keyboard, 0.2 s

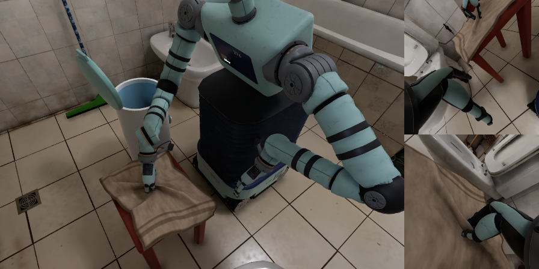R -157 751 410, -1 100 0, -1 0 -100, 2, tips 12 27 105, 18 41 105, 2 42 105. L 187 735 416, 10 99 8, 80 -13 58, 81, tips 13 10 103, 18 -89 104, 3 -90 105. Camera 1185, 2 74 67, 100 -3 0

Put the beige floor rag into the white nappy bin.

R> r2 x2 thumb 0 1 -1 index 0 -1 -1
